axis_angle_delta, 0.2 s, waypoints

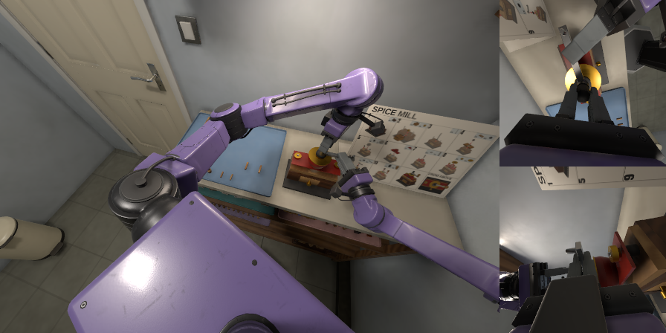R 573 14 179, 67 74 0, 0 0 -100, 7. L 548 76 217, 0 0 -100, -100 8 0, 24. Base. Head 40 58. Camera 103 44 661, 41 34 -85, 64 -77 0

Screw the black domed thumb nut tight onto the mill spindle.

right position: 0.0 0.0 0.0; rotation: -0.84 0.51 -0.20 0.2; gripper: 0.0
left position: 0.0 0.0 0.0; rotation: 0.01 -0.11 -0.99 0.7; gripper: 0.0
base: 0.0 0.0 0.0
